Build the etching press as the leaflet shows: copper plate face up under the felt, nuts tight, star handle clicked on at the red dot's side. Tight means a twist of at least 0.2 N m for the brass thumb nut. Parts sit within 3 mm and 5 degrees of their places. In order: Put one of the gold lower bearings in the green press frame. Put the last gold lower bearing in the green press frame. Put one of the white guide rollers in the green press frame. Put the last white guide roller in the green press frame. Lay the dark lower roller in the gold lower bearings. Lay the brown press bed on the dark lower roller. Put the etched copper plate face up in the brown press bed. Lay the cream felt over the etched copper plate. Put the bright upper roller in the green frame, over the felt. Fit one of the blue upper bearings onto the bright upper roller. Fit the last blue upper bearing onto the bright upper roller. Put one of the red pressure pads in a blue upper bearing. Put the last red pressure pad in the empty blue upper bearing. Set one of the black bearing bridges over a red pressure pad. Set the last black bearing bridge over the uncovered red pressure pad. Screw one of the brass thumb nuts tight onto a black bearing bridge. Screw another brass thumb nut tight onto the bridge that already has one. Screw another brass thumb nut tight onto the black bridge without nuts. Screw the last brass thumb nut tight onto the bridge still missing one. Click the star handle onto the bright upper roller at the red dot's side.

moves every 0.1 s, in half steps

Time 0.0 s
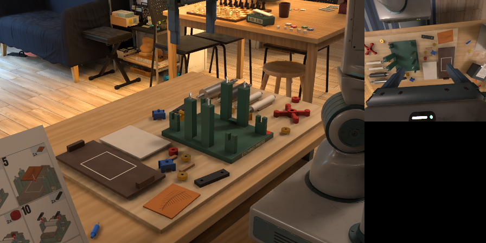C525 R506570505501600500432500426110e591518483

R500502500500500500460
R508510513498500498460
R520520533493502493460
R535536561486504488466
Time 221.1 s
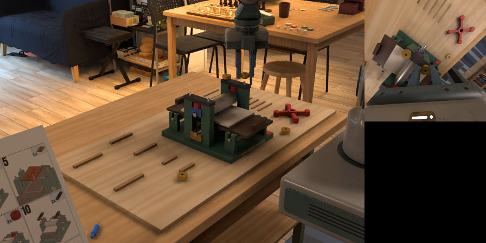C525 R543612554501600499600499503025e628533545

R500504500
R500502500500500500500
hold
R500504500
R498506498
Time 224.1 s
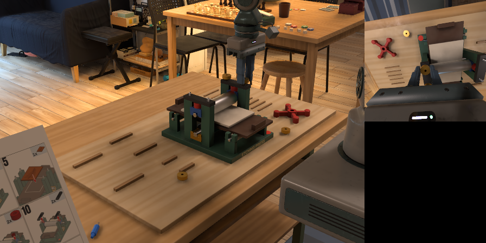C525 R543615553501600499422500437025e608507522

R496506503500618500500
R496506503500616500500e468482465
R496506503502616500500
R496506503502616500500
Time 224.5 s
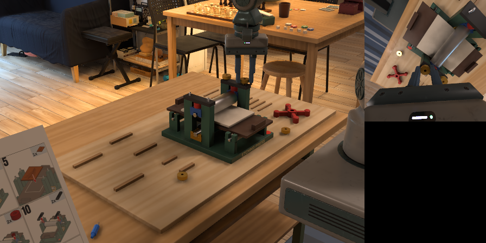C525 R543615553501600499401501512025e601504516

R496506503502618498500e473488474
R496506503500616500500
R498506502500616500500
R498506502500616500500
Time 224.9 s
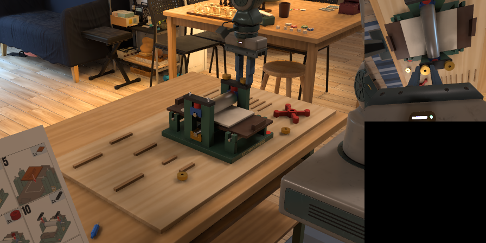C525 R543615553501600499440501580025e596502512

R498506502500618500500e481492481
R498506500500618498500
R498506500500616498500
R498506500500608498500
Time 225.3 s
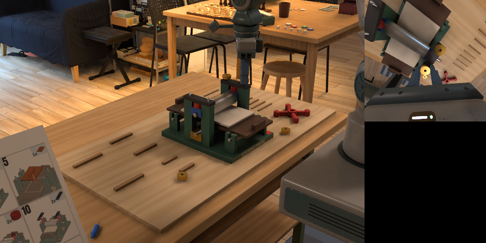C525 R543615553501600499517501599025e591501508

R498506500500572500500
R498506500500532500500
hold
hold
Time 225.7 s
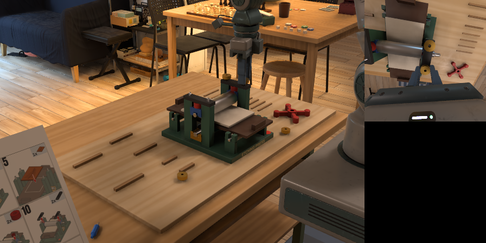C525 R543615553501600499547501588025e589501507

R498506500500498500513
hold
hold
R500502500500500500500
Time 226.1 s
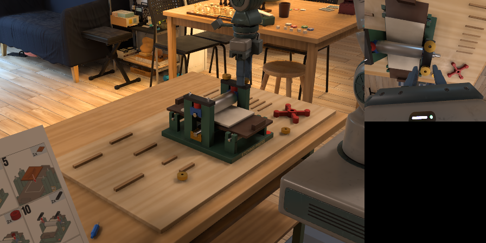C525 R542616554501600499547501588038e589501507

R500502500500494500500
R500502500500456500500e515498504
R500502500500414500500
R502502500500390502500
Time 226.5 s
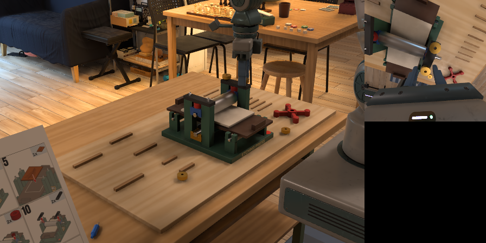C525 R542615553501600499520501598038e591501509

R500502500498384502500
R500502500498384500500e527504514
R500502500500384500500
R500502500500384502500
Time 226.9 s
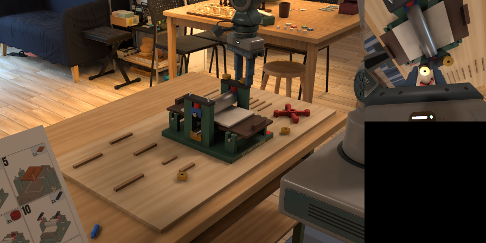C525 R542615554501600499443502582038e595502512

R500500500500384502500e529504515
R500502500498384500500
R502502502500384500500
R500502500500384500500e532510521
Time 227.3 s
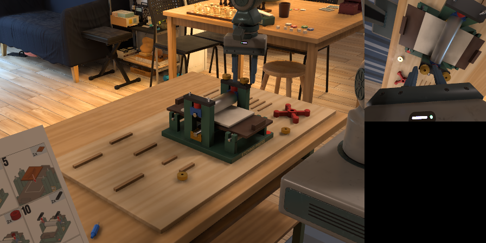C525 R543615554501600499401501516038e600504516

R500500500500384502500
R500502500498386500500
R500502500498386500500e535518528
R498502500500384500500
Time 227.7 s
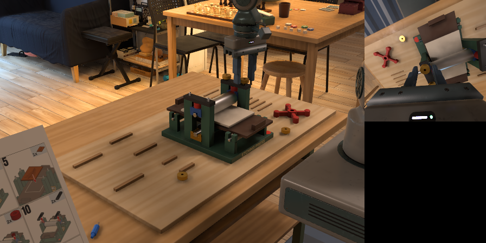C525 R542615553501600499420500440038e607507522

R500502502500384502500e542526531
R502502500500384502500
R500502500500386500500e541532536
R500502500500384500500
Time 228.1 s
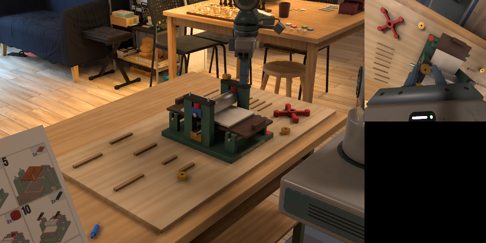C525 R542615553500600499478499402038e615513529

R500502500500384500500
R502502500500384500500e537542538
R500502498500386500500
R500504500498386500500
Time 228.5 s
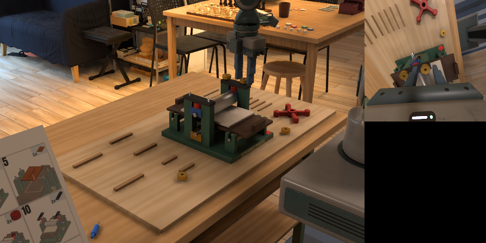C525 R542614553501600499555499417038e622522538

R500502500500384500500e528548534
R500502500500384502500
R500502502500392502500
R500504500500430500500
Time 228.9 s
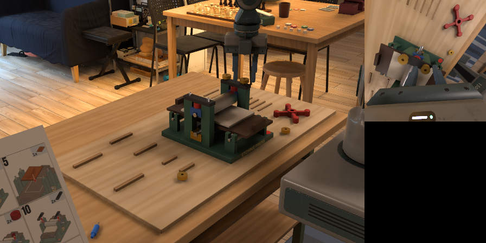C525 R542615554500600499600499490038e627532545

R500502500500470500500
hold
hold
hold
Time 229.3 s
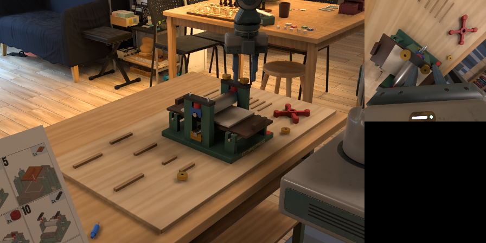C525 R542614554501600499600499504038e627534545

R500502498500500500462
hold
R500502500
hold
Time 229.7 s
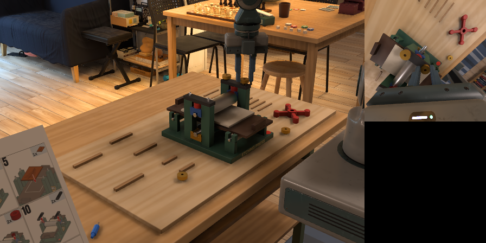C525 R542614553501600499600500504024e627534545

R500502500500526500500
R500502500500572500500e490468479
R498502500500608498500
R498502500500622498500
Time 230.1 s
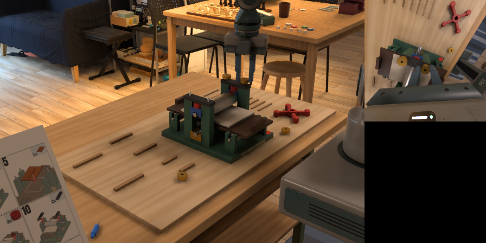C525 R543615553500600499593499463024e625529542

R498502500500622498500e472444456
R498502500502622500500
R496502501502624498500e468450455
R496502501502624498500
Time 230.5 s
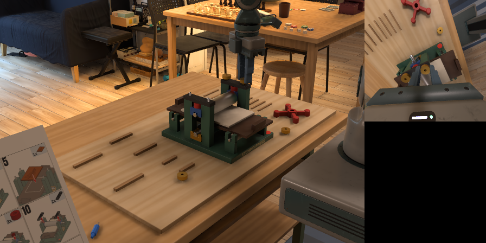C525 R543615553500600499543499410023e619518534

R496502501500624500500
R496502501500622500500e464456453
R496502501500622500500
R496502503502624500500e462466458
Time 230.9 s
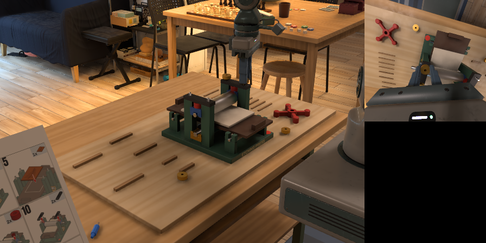C525 R543615553501600499451499413023e611510526

R496502503502624500500
R496502503502624500500
R496502503500622500500
R496502503500622498500e468482467
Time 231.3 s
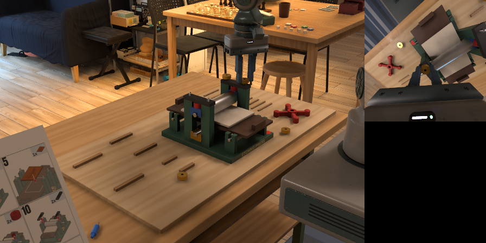C525 R543615553500600499402500481023e603505518

R496502503500624498500
R496502503502624498500
R496504503502624498500e473486470
R496504503502622498500
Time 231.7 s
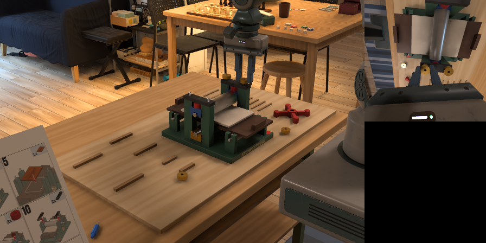C525 R543615553501600499415501553023e597502513

R498504502502622500500
R498504502502622500500e480490477
R498504502500598500500
R498504502500554500500
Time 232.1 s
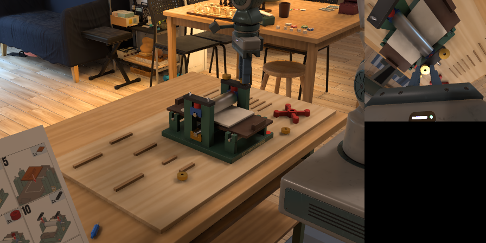C525 R543615553501600499489501599023e593501510

hold
hold
hold
R498502500500498500515
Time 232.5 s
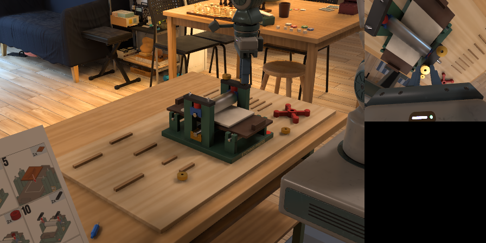C525 R543615553501600499497501600023e593501509

hold
R500504500
hold
R500504500500474500500
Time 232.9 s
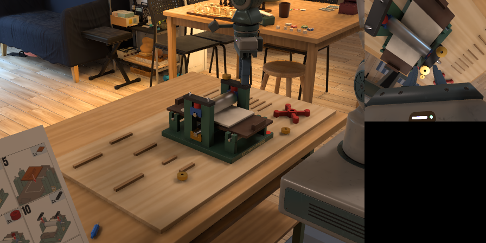C525 R542615554500600499496501600038e593501509

R500502500500428500500
R502502500500392500500
R502502500500378500500e527504516
R500502500500378500500
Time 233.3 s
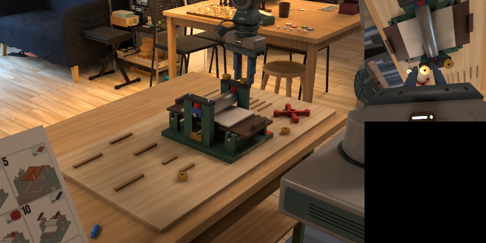C525 R542615553501600499430501572038e596502512

R500502500500378502500
R500502500500376502500e532510519
R500502500500376500500
R500504500500376500500
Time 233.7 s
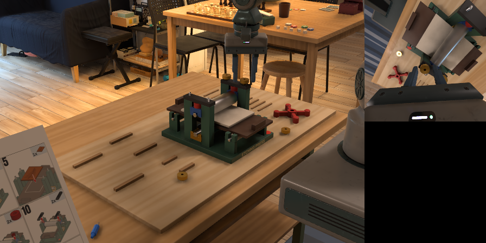C525 R543615554501600500400501494038e602504517

R498504500500378500500e535516528
R500504500500378500500
R502502502500378500500
R502502500500376500500e543526535
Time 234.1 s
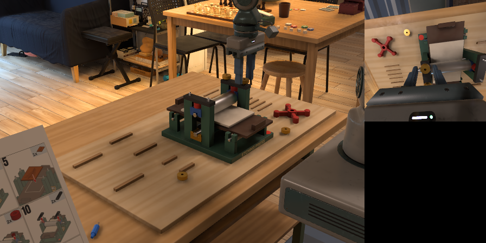C525 R542615554501600500439500421038e608508523

R500502498500376500500
R500502502498378500500
R500502502500378500500e541540540
R500502500500376500500
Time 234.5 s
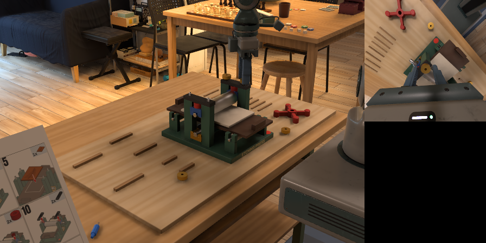C525 R542615553501600499520499402038e617515532

R502504500500376500500
R500504500500378500500e535548539
R500504500500378502500
R500502500498378502500
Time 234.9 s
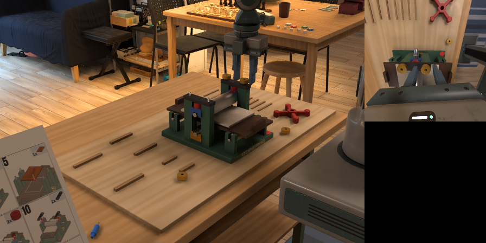C525 R543615554500600499587499450038e624526540

R500502500500376500500e525550536
R498504498500402500500
R500504500500448500500
hold
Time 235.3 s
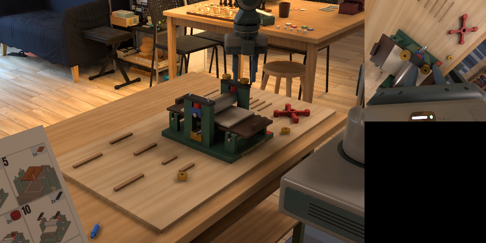C525 R542615554501600499600499504038e627534546

hold
hold
R500502500500500500462
hold
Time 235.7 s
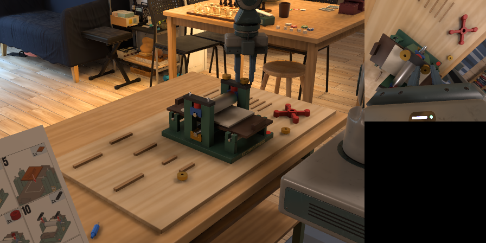C525 R542615554501600499600499504023e627534546

hold
hold
R500502500500508500500
R500502500500548500500
R500502500500592500500e485456470
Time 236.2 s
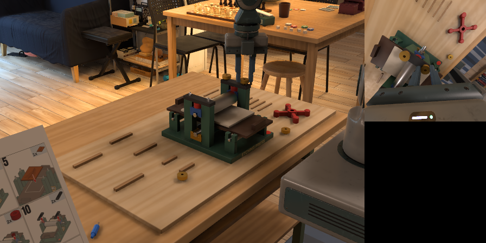C525 R543615554501600499600499492023e627532545

R498502500500618500500
R498502500500622498500e475446460
R498502500500624498500
R498502500500624498500
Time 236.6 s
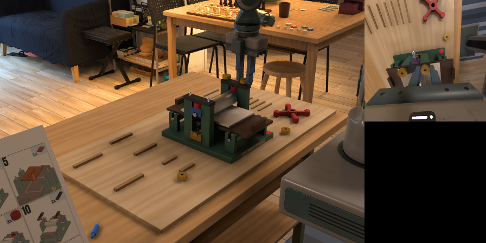C525 R543615553500600499561499421023e622522537

R496502501500624498500e464448453
R496502501500622498500
R496502501502622498500e464458455
R496502501502624500500
